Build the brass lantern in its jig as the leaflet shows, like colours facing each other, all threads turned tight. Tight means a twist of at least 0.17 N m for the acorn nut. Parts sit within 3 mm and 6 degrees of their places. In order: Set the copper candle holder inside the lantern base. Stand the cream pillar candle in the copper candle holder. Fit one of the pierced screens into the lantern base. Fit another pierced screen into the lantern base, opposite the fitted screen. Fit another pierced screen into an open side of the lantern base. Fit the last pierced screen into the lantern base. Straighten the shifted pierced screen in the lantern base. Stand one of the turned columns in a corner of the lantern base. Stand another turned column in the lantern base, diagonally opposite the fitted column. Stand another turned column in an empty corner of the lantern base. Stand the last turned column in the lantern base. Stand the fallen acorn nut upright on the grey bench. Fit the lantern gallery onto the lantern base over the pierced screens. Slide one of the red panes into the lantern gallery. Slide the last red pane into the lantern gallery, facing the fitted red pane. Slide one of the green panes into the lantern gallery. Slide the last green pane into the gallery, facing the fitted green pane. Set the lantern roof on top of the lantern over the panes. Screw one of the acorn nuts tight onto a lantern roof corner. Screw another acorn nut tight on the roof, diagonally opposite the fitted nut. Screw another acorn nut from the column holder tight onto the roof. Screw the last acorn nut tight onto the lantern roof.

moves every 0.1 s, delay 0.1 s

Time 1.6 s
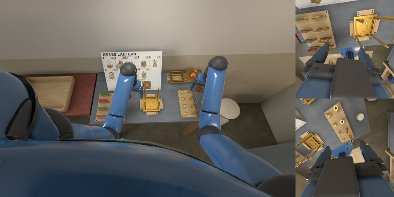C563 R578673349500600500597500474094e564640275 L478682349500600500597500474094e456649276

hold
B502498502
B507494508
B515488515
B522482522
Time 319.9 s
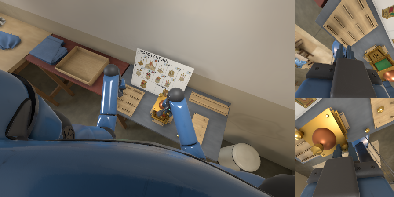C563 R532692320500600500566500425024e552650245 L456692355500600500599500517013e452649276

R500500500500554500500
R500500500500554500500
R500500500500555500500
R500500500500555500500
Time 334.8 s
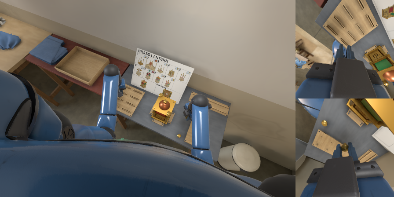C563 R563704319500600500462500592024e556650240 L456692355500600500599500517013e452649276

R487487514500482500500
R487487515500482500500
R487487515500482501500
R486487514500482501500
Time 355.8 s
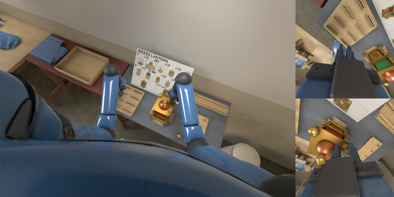C563 R543692341500600500593500537031e552645263 L456692355500600500599500517013e452649276

R500499500500445500500
R500499500500446500500
R500500500500446500500
R500500500500446500500
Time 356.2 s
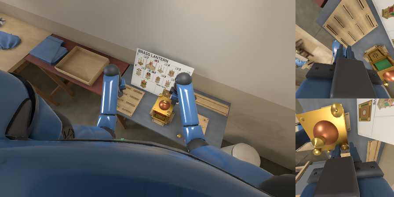C563 R543692341499600500535501594031e552645263 L456692355500600500599500517013e452649276

R500500500500446500500
R500500500501445500500
R500499500501445500500
R500499499500446500500
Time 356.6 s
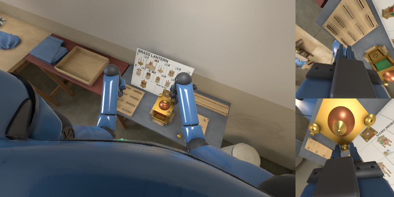C563 R543692341500600500444500583031e552645263 L456692355500600500599500517013e452649276

R500500499500449500489
R500500500500460500500
R500500500500474500500
R500500500500487500500
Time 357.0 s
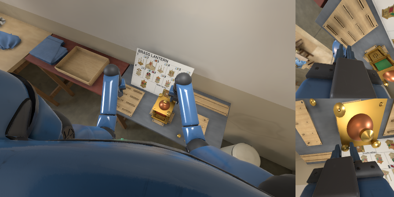C563 R543692341500600500406500534031e552645263 L456692355500600500599500517013e452649276

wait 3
R500500500500500500495
hold
hold
R500500500500523500500
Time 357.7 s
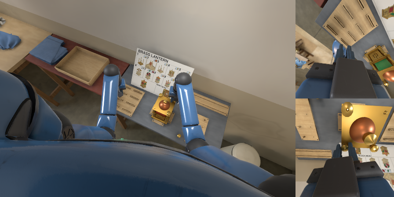C563 R543692341500600500403500522024e552645263 L456692355500600500599500517013e452649276

R500500500500547500500
R500500500500554500500
R500500500500554500500
R500500500500554500500
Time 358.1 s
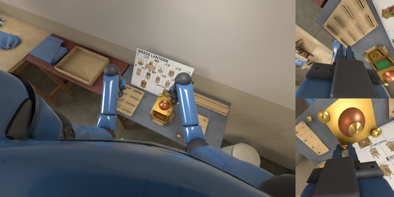C563 R543692341500600500437500578024e552645263 L456692355500600500599500517013e452649276

R500500500500554500500
R500500500500555500500
R500500500500555500500
R500500500500554500500
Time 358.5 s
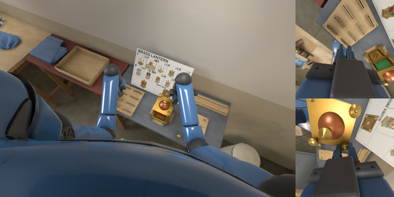C563 R543692341500600500516500599024e552645263 L456692355500600500599500517013e452649276

R500500500499554500500
R500500500499555500500
R500500500500555500500
R500500500500554500500
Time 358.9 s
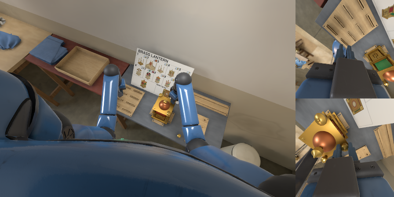C563 R543692341500600500584500554024e552645263 L456692355500600500599500517013e452649276

R500500500500554500500
R500500500500554500500
R500500500500554500500
R500500500500555500500
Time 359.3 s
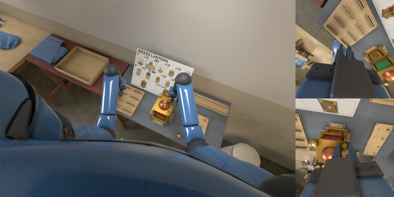C563 R543692341500600500597500475024e552645263 L456692355500600500599500517013e452649276

R500500500500555500500
R500500500500554500500
R500500500499554500500
R500500500499555500500
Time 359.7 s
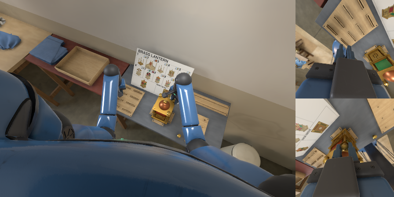C563 R543692341500600500546500411024e552645263 L456692355500600500599500517013e452649276

R500500500500554500500
R500500500500554500500
R500500500500554500500
R500500500500554499500
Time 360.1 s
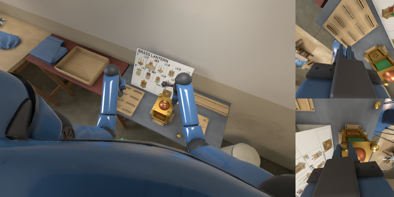C563 R543692341499600500465500406024e552645263 L456692355500600500599500517013e452649276

R500500500499552500510
R500500500500540500507
R500500500500523500500
R500500500500490500500
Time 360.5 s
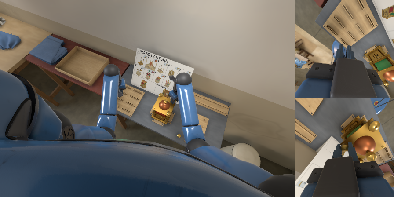C563 R543692341500600500414500449027e552645263 L456692355500600500599500517013e452649276

R500500500500460500500
R500500499500448500500
R500499499500446500500
R500499500500445500500
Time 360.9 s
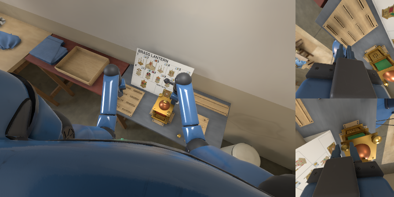C563 R543692341500600499456499410031e552645263 L456692355500600500599500517013e452649276

R500500500501445500500
R500500500500446500500
R500500500500446500500
R500499500500446501500
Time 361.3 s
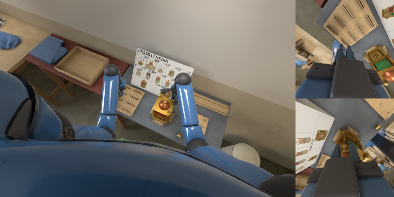C563 R543692341500600500537500407031e552645263 L456692355500600500599500517013e452649276

R500500499500446500500
R500500500500445500500
R500500500500445500500
R500499500500446500500
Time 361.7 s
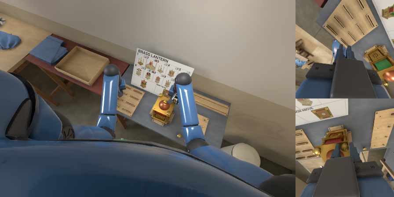C563 R543692341500600500594500466031e552645263 L456692355500600500599500517013e452649276

R500500500500446500500
R500500500500446500500
R500500499500446500500
R500499499500445500500
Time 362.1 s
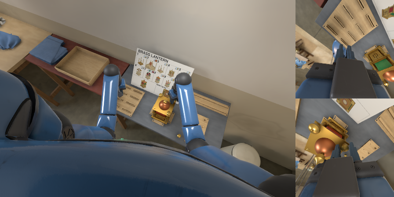C563 R543692341500600500589500546031e552645263 L456692355500600500599500517013e452649276

R500499500500445500500
R500500500500446500500
R500500500500446500500
R500500500500446501500
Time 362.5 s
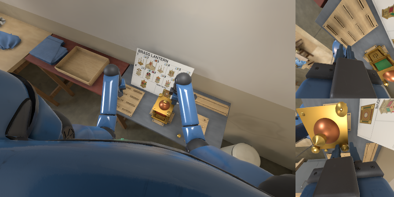C563 R543692341500600500524500597031e552645263 L456692355500600500599500517013e452649276

R500500500500446501500
R500500500500446500500
R500499500501446500500
R500499499501446500500
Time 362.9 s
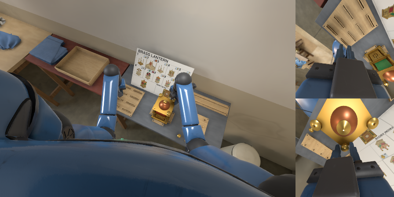C563 R543692341500600499445500583031e552645263 L456692355500600500599500517013e452649276

R500500499500448500500
R500500500500460500500
R500500500500474500500
R500500500500487500500
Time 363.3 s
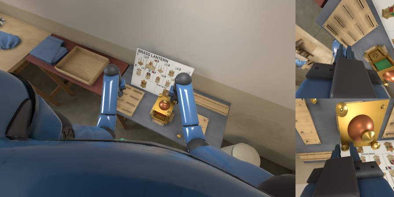C563 R543692341500600500405500530031e552645263 L456692355500600500599500517013e452649276

R500500500500496500500
hold
R500499500500500500469
hold
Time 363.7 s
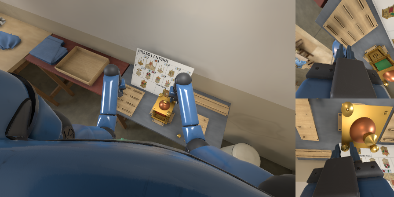C563 R543692341500600500403500522031e552645263 L456692355500600500599500517013e452649276

hold
hold
hold
hold
R500500499500523500500
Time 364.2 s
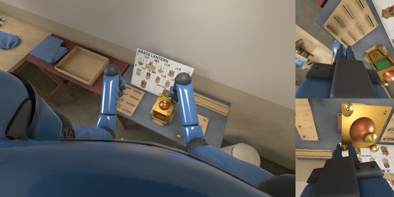C563 R543692341500600500402500522024e552645263 L456692355500600500599500517013e452649276

R500500499500546500500
R500500500500553500500
R500500500500554500500
R500500500500554500500
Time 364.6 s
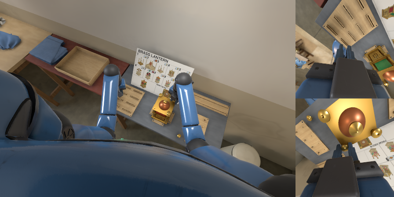C563 R543692341500600500436500577024e552645263 L456692355500600500599500517013e452649276

R500500500500554500500
R500500500500553500500
R500500500500553500500
R500500500500554500500
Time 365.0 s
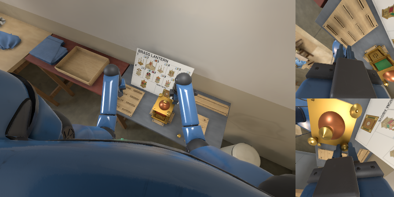C563 R543692341500600500513500599024e552645263 L456692355500600500599500517013e452649276

R500500500499554500500
R500500500499553500500
R500500500500553500500
R500500500500553500500
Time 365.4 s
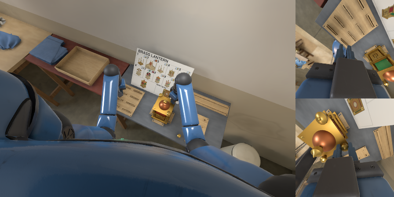C563 R543692341500600500582500557024e552645263 L456692355500600500599500517013e452649276

R500500500500553500500
R500500500500547500500
R500500500500542500500
R500500500500540500500
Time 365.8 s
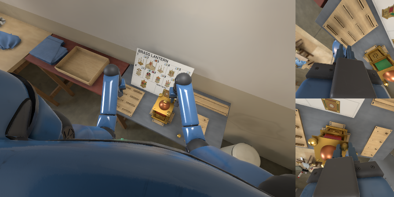C563 R543692341500600500599500486024e552645263 L456692355500600500599500517013e452649276

R500500500500539500500
R500500500500538500500
R500500500500536500500
R500500500500523500500
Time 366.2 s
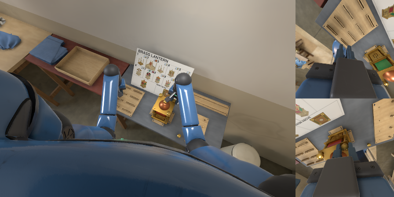C563 R543692341500600500574500433025e552645263 L456692355500600500599500517013e452649276

hold
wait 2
R500500500500501500510
R500500500500501500509
hold
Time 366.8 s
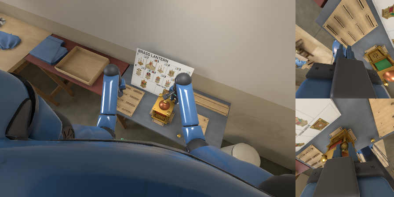C563 R543692341500600500564500423024e552645263 L456692355500600500599500517013e452649276

hold
hold
hold
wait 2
R500492499500494500500
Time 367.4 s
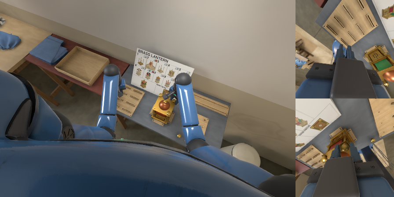C563 R543692341500600500564500423033e552645263 L456692355500600500599500517013e452649276

R500484499500488500500
R500480499500484500500
R501480496500482500509
R503484491501482499500
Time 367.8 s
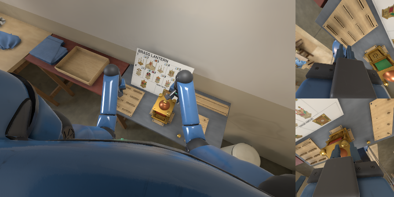C563 R543685341500600500578500437033e552645263 L456692355500600500599500517013e452649276

R504489487502481499500
R504494483503481499500
R505498479504482499500
R505501479504482499500
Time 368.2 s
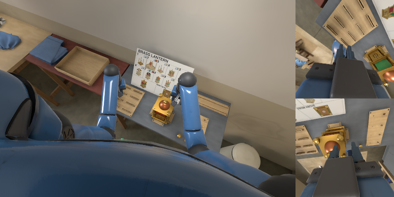C563 R545681334501600504593501462042e553647258 L456692355500600500599500517013e452649276

R505505479503481499500
R505509480502481500500
R504511482501482500500
R504513483500481500500
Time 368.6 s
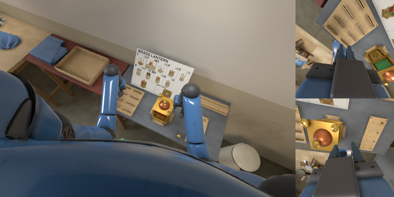C563 R547684325499600509600502490042e554650246 L456692355500600500599500517013e452649277

R504515482499481500500
R504516483500481500500
R503517483500481500500
R503518484499482499500
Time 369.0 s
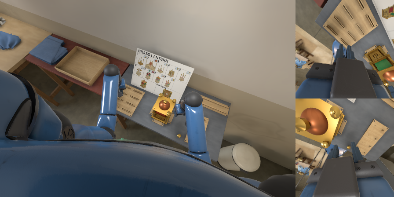C563 R549691318497600508598502520042e555651236 L456692355500600500599500517013e452649276

R503519484499481499500
R504519484499481499500
R504520485499481499500
R503520485498481499500
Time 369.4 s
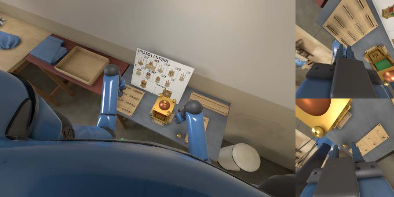C563 R550699310496600505588501548042e556651229 L456692355500600500599500517013e452649276

R503520485498482499500
R504520485499482499500
R504520485499481499500
R504520485499481498500
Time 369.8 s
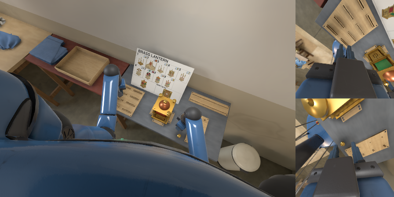C563 R552710303497600501568501574042e556650222 L456692355500600500599500517013e452649276

R504520485500481498500
R504521485500481498500
R504521486500482498500
R503521488499486499500
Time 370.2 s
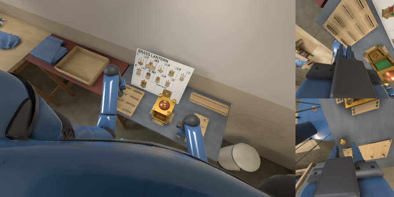C563 R553718297499600501547500588042e556650218 L456692355500600500599500517013e452649276

R501519493500491499500
R500511497500495500500
hold
hold
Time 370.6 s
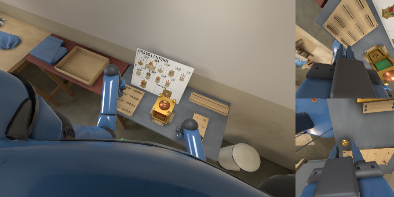C563 R554725294500600500535500594042e556649216 L456692355500600500599500517013e452649276

R500500500
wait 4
R500507500
R500516500500500499500
R501518500
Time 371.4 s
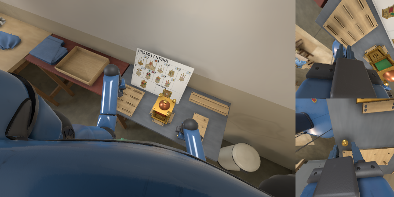C563 R554726295500600500535500594042e556649217 L456692355500600500599500517013e452649276

R500516501
R500510500
hold
hold
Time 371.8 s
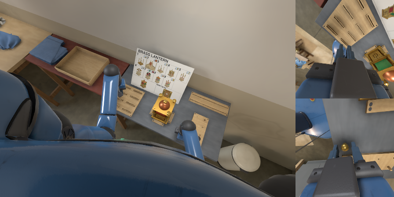C563 R554733295500600500535500594042e556650219 L456692355500600500599500517013e452649276

R500499500501500500460
R500500500500500500460
R500500500500500500460
hold
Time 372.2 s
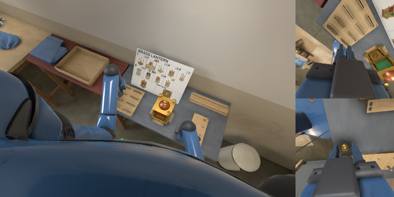C563 R554733295500600500535500594041e556650219 L456692355500600500599500517013e452649277

R500500499500500500473
hold
hold
R500500500
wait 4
R500492500500495500500
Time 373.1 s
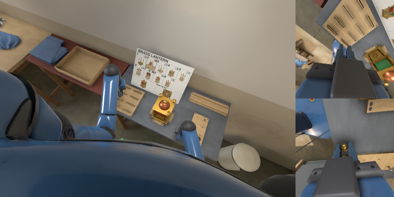C563 R554733295500600500535500594024e556650218 L456692355500600500599500517013e452649276

R499484500500489500500
R497480501500485500500
R494478502500483500500
R491478503500482500500
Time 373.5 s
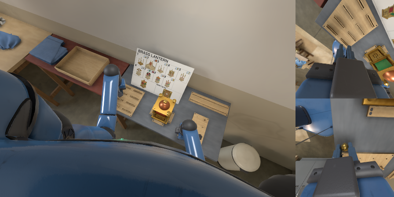C563 R553726295500600500518500598024e556649217 L456692355500600500599500517013e452649276

R488480504500482500500
R485481505500482500500
R483482506500481500500
R481484506499481500500
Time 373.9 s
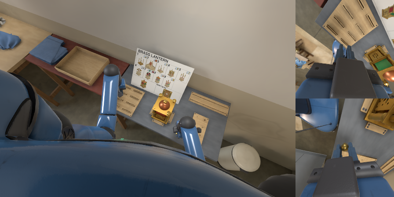C563 R548718296501600501493499600024e557649217 L456692355500600500599500517013e452649276

R480485507499482500500
R480485508500482500500
R480485508500482501500
R480485508500482501500
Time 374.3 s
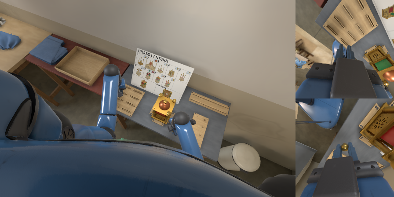C563 R540711300501600500465500594024e558650222 L456692355500600500599500517013e452649276

R481485510500482500500
R482485511500482500500
R482485512500481500500
R483485512500481500500
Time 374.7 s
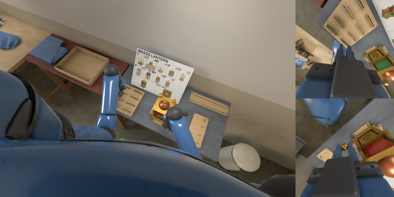C563 R530703305501600500437500578024e556651230 L456692355500600500599500517013e452649276

R484485513500482500500
R485485514500482500500
R486485516499482500500
R487485517500482500500
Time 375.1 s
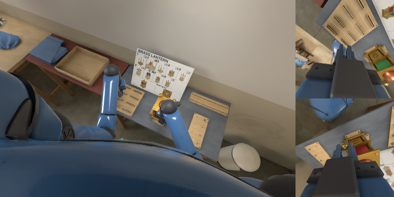C563 R524698310501600501419500559024e554651236 L456692355500600500599500517013e452649276

R488485517500482500500
R489485518500482500500
R489485520500482501500
R489485520500482500500
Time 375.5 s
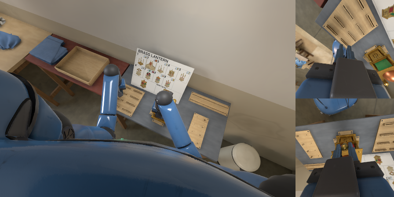C563 R518691318501600500406501534024e549649246 L456692355500600500599500517013e452649276

R490485520500481500500
R490489519500481500500
R490495518500483500500
R493503513500488500500
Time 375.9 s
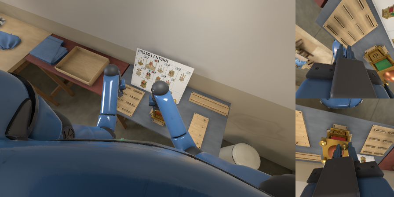C563 R514685327500600500400500506024e545647256 L456692355500600500599500517013e452649276

R496510507500494500500
R498508502
R500502500501499500500
hold
